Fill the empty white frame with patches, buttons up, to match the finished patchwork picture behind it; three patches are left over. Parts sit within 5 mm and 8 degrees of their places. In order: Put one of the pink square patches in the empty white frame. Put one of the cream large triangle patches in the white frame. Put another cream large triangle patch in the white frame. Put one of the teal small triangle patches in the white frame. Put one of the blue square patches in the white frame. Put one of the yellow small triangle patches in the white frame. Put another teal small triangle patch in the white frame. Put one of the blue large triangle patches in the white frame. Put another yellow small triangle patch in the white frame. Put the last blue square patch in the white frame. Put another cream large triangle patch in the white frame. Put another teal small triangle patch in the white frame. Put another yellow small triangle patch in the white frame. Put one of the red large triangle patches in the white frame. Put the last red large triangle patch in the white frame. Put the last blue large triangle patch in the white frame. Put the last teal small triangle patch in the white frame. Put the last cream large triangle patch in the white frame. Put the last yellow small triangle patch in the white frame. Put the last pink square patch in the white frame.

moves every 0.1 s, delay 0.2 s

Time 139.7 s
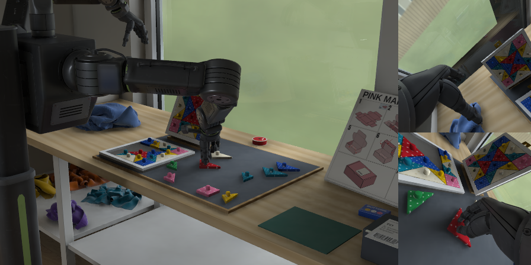C517 R503650655500600500499500600006t513530605i520548605m505549606r492533555l482533550e511568568 L441567734500600500430500429080t513510603i518411604m503410605r489410602l476412586e348527718

R497478501
R490472506
R479474513
R466481523r500501499l500501499
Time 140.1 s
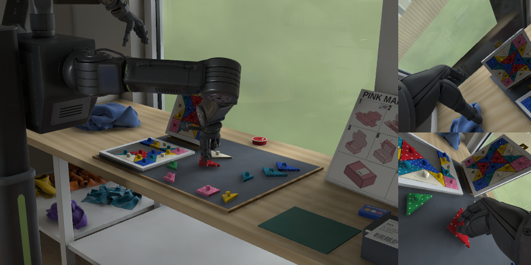C517 R503647655500600500499500600006t513530605i520548605m505549606r492533552l482533547e511567567 L441567734500600500430500429080t513510603i518411604m503410605r489410602l476412586e348527718

R453489532
R443495539e502508550
R438498542500500500500t500508497i499497499r499501499e499510559
R435499544t500509497l500500499e494513565
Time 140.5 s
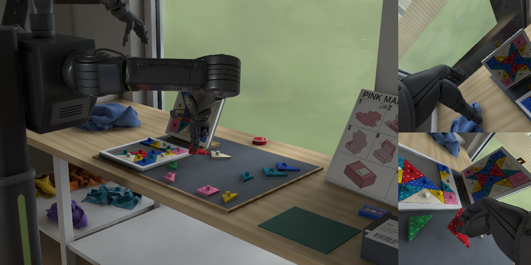C517 R493640662500600500499500600006t513530605i520548605m505549606r492534551l482534546e511566573 L441567734500600500430500429080t513510603i518411604m503410605r489410602l476412586e348527718

R436500543t500510497i499496499m500495498r500501498e489515565
R444501537l500500499e486513558
R456504529t499509497l500500499
R470504519
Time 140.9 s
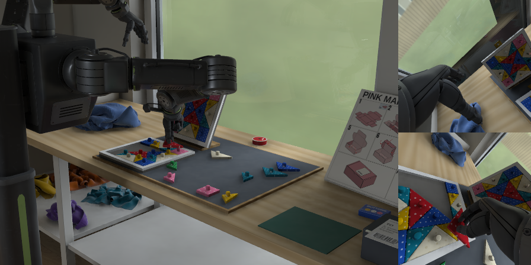C517 R470639678500600499499501600006t513530605i520549605m505549606r491535550l482534545e510570595 L441567734500600500430500429080t513510603i518411604m503410605r489410602l476412586e348527718

R481504511t499508497
R491502505t500507498i500497499m499496498
R496501501r500500501l500500501
hold
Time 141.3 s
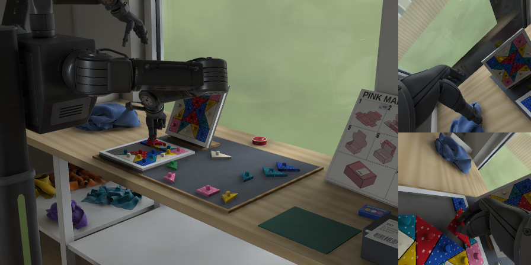C517 R458641686500600500499500600006t513530605i520548605m506549606r492535549l482534544e505574608 L441567734500600500430500429080t513510603i518411604m503410605r489410602l476412586e348527718

hold
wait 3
R501499498
hold
hold
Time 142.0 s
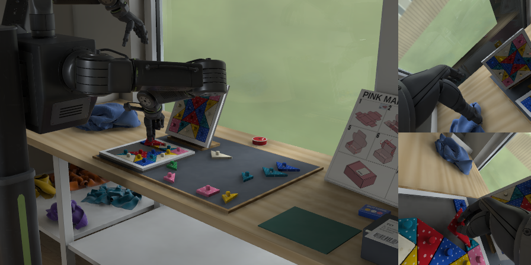C517 R457641687500600500499500600006t513530605i521548605m505549606r492535550l482534545e505575609 L441567734500600500430500429080t513510603i518411604m503410605r489410602l476412586e348527718

R500500499500499500500
hold
hold
R501505498500497500500
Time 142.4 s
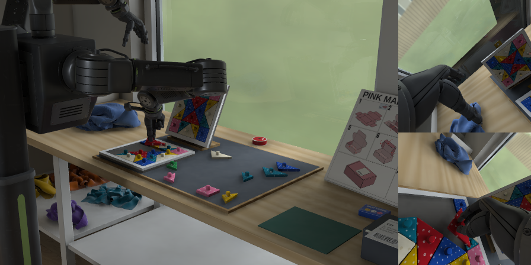C517 R457641687500600500499500600006t513530605i521548605m505549606r492535550l482534545e505574609 L441567734500600500430500429080t513510603i518411604m503410605r489410602l476412586e348527718

R501512497500494500500
R501515497
R500514498
R502510498
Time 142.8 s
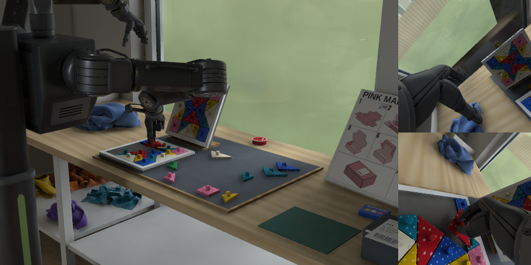C517 R457643687500600500495500600006t513530605i521548605m505549606r492535550l482534545e505575608 L441567734500600500430500429080t513510603i518411604m503410605r489410602l476412586e348527718

R505507498
R506503498
R504501499
R502500499
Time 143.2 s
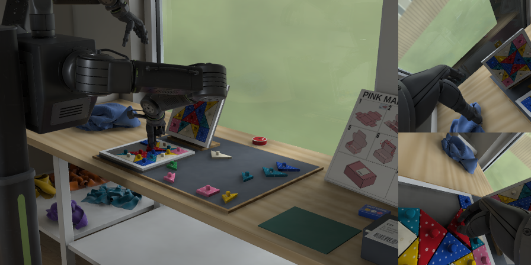C517 R458647686500600500493500600006t513530605i521548605m505549606r492535550l482534545e505578608 L441567734500600500430500429080t513510603i518411604m503410605r489410602l476412586e348527718

hold
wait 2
R500500499t500504499i499499499m500498499
R500501499t500499500i500499500m500499500
Ri500501500m500501500
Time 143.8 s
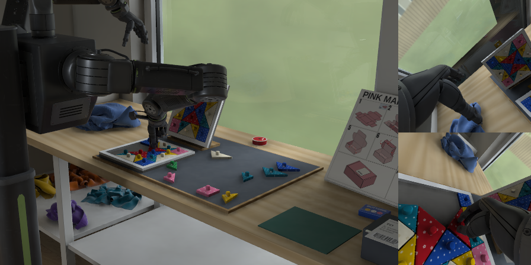C517 R459648686500600500493500600006t513530605i521548605m505549606r492535550l482534545e505578607 L441567734500600500430500429080t513510603i518411604m503410605r489410602l476412586e348527718

Rt500498500i500502500m500502500
Rt500498500i500503500m500503500
Rt500497500i500503500m500503500
Rt500495500i500505500m500504500r500500502l500500501
Rr500499504l501499503
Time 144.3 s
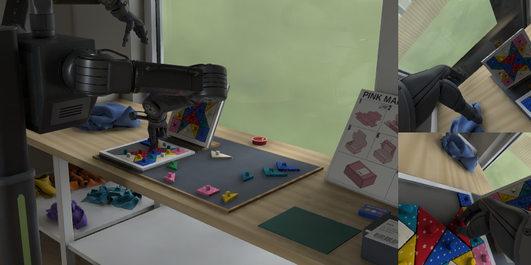C517 R459648686500600500493500600010t513528605i521550605m505551606r492535550l482534545e505578607 L441567734500600500430500429080t513510603i518411604m503410605r489410602l476412586e348527718

Rt500498499
R500498499t500499499m500501499r500499503l501499502
R500490499t500498499i499502500m500502499l500500501
R503482498500501500500t500498500r500500502l500500502
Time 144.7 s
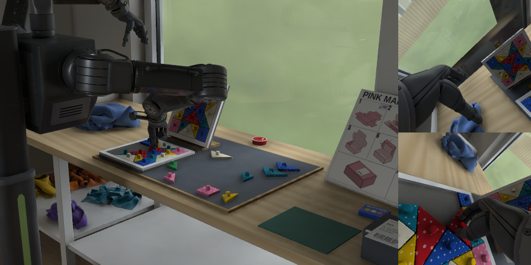C517 R459648686500600500493500600019t512523605i521555605m505555606r492534553l482533548e505578607 L441567734500600500430500429080t513510603i518411604m503410605r489410602l476412586e348527718

R511479494500504500500e506484490
R523481490500509500500e508484483
R540485485500515500500
R554489480500520500500
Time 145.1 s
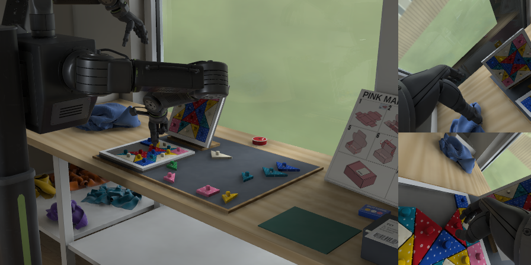C517 R461644686500600500495500600022t512522604i520557605m505557605r492534555l482533550e506575606 L441567734500600500430500429080t513510603i518411604m503410605r489410602l476412586e348527718

R564493476500524500500
R570497474500526499500e508497458
R573499474500527499500e505497463
R574499473500528499500e503496467
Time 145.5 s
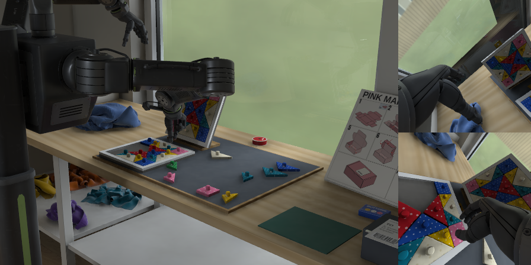C517 R478639680500600500517500599023t512522604i520557605m505557605r492534556l482533550e510572594 L441567734500600500430500429080t513510603i518411604m503410605r489410602l476412586e348527718

R574499473500528500500
R574499473500528500500
R573499473500528499500
R573500473499528499500e500498488
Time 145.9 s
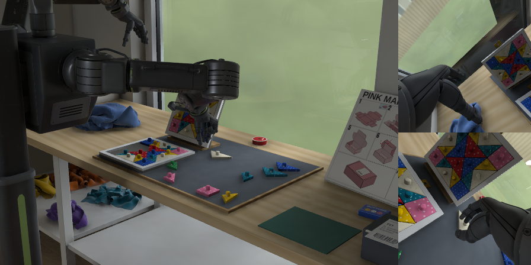C517 R504639671500600500549500587023t512522604i520557605m505557605r492534556l482533550e511570581 L441567734500600500430500429080t513510603i518411604m503410605r489410602l476412586e348527718

R574501473499528499500
R574502474500528499500
R573503474500528499500
R570506475500527499500e500504511
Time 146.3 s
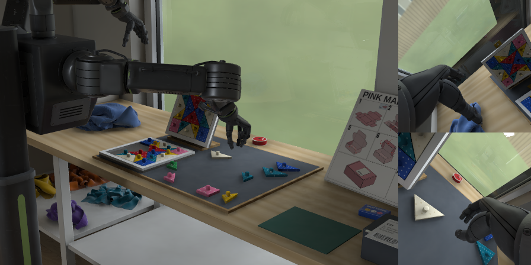C517 R531640661499600500575501566023t512522604i520557605m505557605r492534556l482533550e511570574 L441567734500600500430500429080t513510603i518411604m503410605r489410602l476412586e348528718

R560507478500524499500
R547506483500519499500
R531505489500512499500
R519504494500507499500
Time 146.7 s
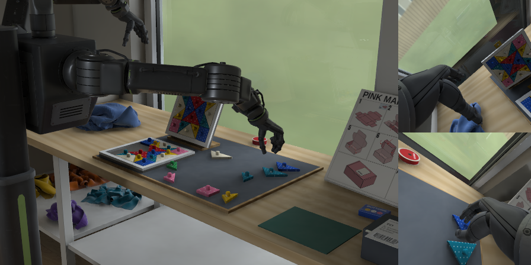C517 R556641653499600500593501538023t512522604i520557605m505557605r492534556l482533550e511571576 L441567734500600500430500429080t513510603i518411604m503410605r489410602l476412586e348527718

hold
R502501499499502499500
hold
hold
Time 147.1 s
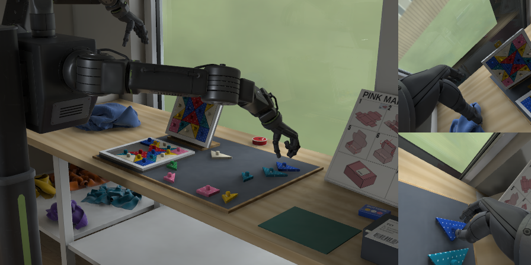C517 R565643650499600500596501527023t512522604i520557605m505557605r492534556l482533550e511573579 L441567734500600500430500429080t513510603i518411604m503410605r489410602l476412586e348527718

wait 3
R499499500
hold
hold
R498505500501499500500
R498511500
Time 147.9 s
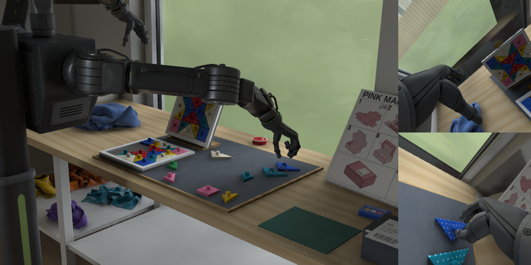C517 R565643650500600499597500526023t512522604i520557605m505557605r492534556l482533550e511573579 L441567734500600500430500429080t513510603i518411604m503410605r489410602l476412586e348527718

R498515499
R499515499t500503500i500497500m500498500
R499511500t500505500i500495500m500496500
R499507500
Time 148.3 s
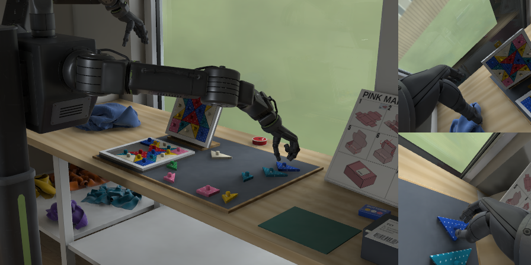C517 R565647650500600500596500527023t512522604i520557605m505557605r492534556l482533550e511575580 L441567734500600500430500429080t513510603i518411604m503410605r489410602l476412586e348527718

Rt500504500i500495500m500496500
Rt500504500i500495500m500496500
Rt500504500i500495500m500496500
Rt500504500i500495500m500496500
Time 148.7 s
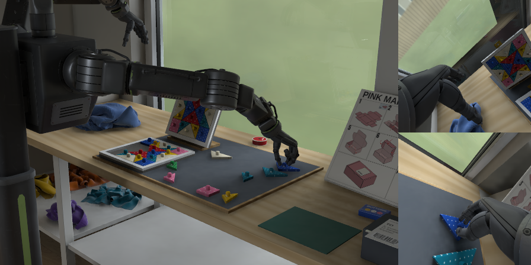C517 R565650650500600500596500527013t513526604i520552605m505553605r492534556l482533550e511577581 L441567734500600500430500429080t513510603i518411604m503410605r489410602l476412586e348527718

Rt500499500i500497500m500495500
Rt500503499i500498499m500499499
Rt501508497i499497498m500498498r500500498l500500498
R499498499t501510497
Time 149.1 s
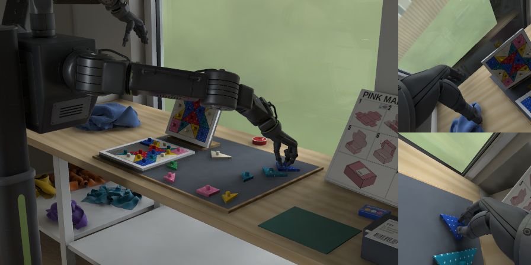C517 R565650650500600500596500527008t512528605i520548606m505549606r492534556l482533550e511577581 L441567734500600500430500429080t513510603i518411604m503410605r489410602l476412586e348527718

R498488500i499497499m500497499r500500497
R496477500500499500500t501507498i499496499l501500498
R488472503500496500500r500500498e502484493
R478473507500491500500r500500498l500500498
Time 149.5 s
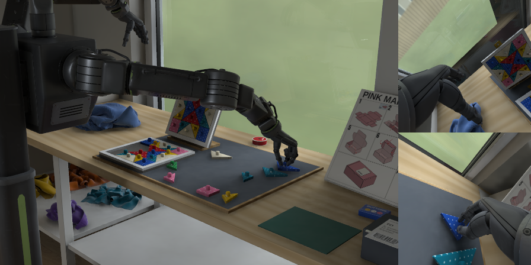C517 R565649650500600500596500527006t513530604i520548605m505550605r492534553l482533548e511576580 L441567734500600500430500429080t513510603i518411604m503410605r489410602l476412586e348527718

R462481512500485500500
R448489516500480500500m500496498r500500498l500500498
R436495520500475500500
R430498521500472500500
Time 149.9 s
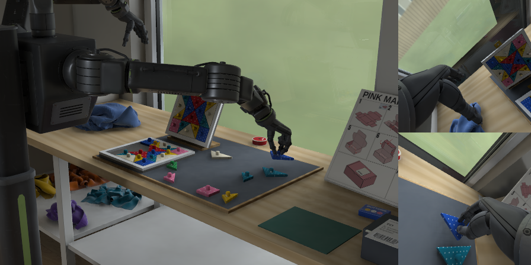C517 R558640652500600500593500536006t513530604i520548606m505549605r492534551l482533546e511571576 L441567734500600500430500429080t513510603i518411604m503410605r489410602l476412586e348527718

R427499523500471500500r499501498l500501499e500499499
R426500523500471501500e501496506
R425500523500471501500
R425500523500470501500
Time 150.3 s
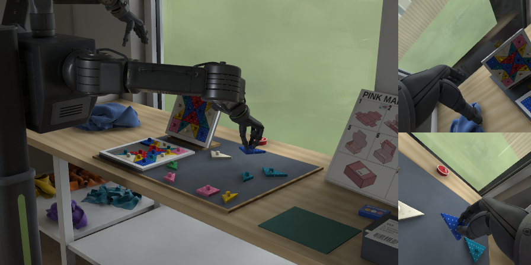C517 R535639660501600500578499563006t513530604i520548605m505549605r492534549l482533545e511571573 L441567734500600500430500429080t513510603i518411604m503410605r489410602l476412586e348527718

R425499523500470501500
R425499523500470501500
R425500523500471501500e499500531
R425500523500471501500e498499535
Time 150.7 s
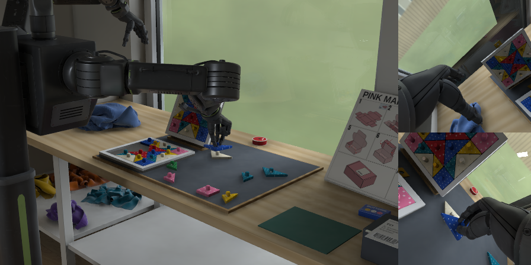C517 R509639668501600500550499586006t513530604i520548605m505549605r491535548l482534544e511570577 L441567734500600500430500429080t513510603i518411604m503410605r489410602l476412586e348528718

R425500523500470501500t499506499r500501500e495499542
R426500523500470501500e493500544
R426500523500471501500e490502547
R428500522500472501500t500507498m500497499e486500550
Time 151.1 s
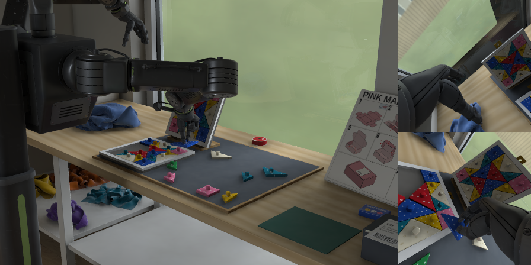C517 R483639676501600500517500599006t513530604i520547605m505549605r491535548l482534544e511570589 L441567734500600500430500429080t513510603i518411604m503410605r489410602l476412586e348527718

R437502519501475501500
R450504515501480501500
R465505510501486501500
R479504506500492500500
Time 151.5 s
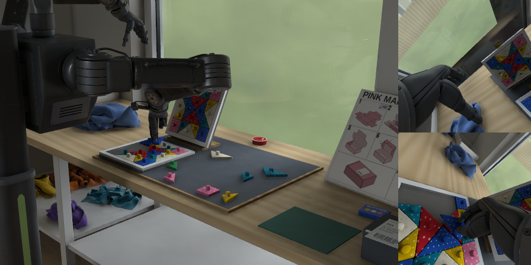C517 R458639684501600500483500598006t512529605i520547605m505549605r491536548l482534544e506570606 L441567734500600500430500429080t513510603i518411604m503410605r489410602l476412586e348527718

R490502502500496500500
hold
hold
hold
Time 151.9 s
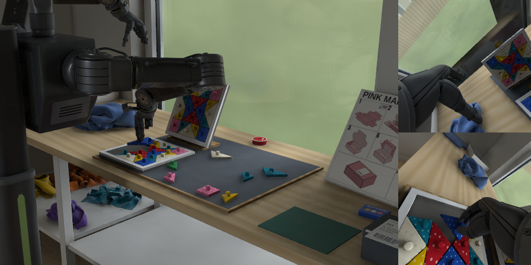C517 R448641687500600500470500595006t512530605i520547605m505549605r491536548l482534544e503571613 L441567734500600500430500429080t513510603i518411604m503410605r489410602l476412586e348527718

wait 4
Rt501507498
hold
hold
R500506498500499500500
R499513497
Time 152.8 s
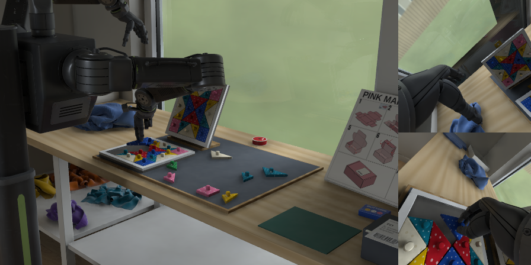C517 R448641687500600500469500595006t512530605i520547605m505549605r491536548l482534544e503571613 L441567734500600500430500429080t513510603i518411604m503410605r489410602l476412586e348527718

R499516497500499500500
R499515497
R501510498
R501507498
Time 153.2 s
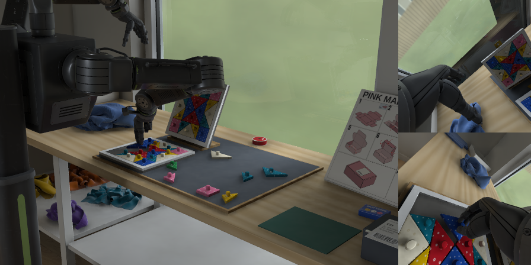C517 R448645686500600500469500595006t512530605i520547605m505549605r491536548l482534544e503574613 L441567734500600500430500429080t513510603i518411604m503410605r489410602l476412586e348527718

R502503498
hold
hold
hold
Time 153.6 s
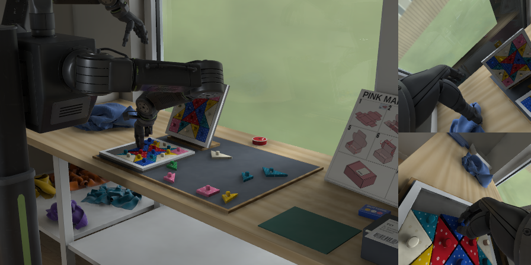C517 R448648686500600500468500595006t512530605i520547605m505549605r491536548l482534544e503576612 L441567734500600500430500429080t513510603i518411604m503410605r489410602l476412586e348527718

R500501499t501506498i500498499m500497499
R500502499t500502500i500499500m500499500
Rt500499500i500501500m500501500
Rt500498500
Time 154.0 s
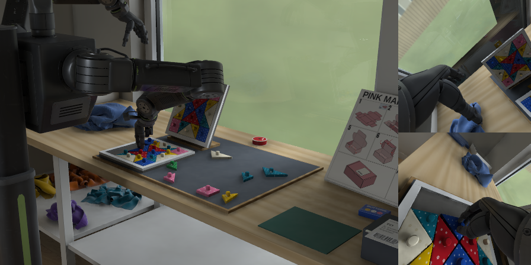C517 R449648686500600500468500595006t512530605i520548605m505549605r491536548l482534544e503576612 L441567734500600500430500429080t513510603i518411604m503410605r489410602l476412586e348527718

Rt500498500i500502500m500502500
Rt500497500i500503500m500503500
Rt500496500i500506500m500505500r500500501l500500501
Rt500496500m500503500l500499502
